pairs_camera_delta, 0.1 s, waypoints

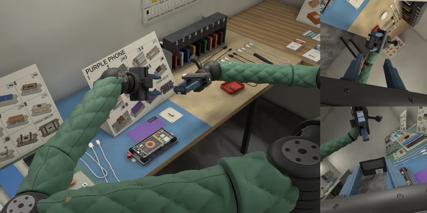R 85 -67 1331, -65 41 -64, -71 -4 70, 50. L -10 -74 1213, 62 0 78, -4 -100 3, 44. Base. Camera 994, 0 -77 -64

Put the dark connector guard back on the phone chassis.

R: position x=-8 y=-2 z=-11 rotation rx=-8.5 ry=-2.3 rz=+5.2 grip=-3 | L: position x=+0 y=+0 z=+0 rotation rx=-0.1 ry=-0.2 rz=-0.3 | base forward=+0 left=+0 turn_left=+0.0
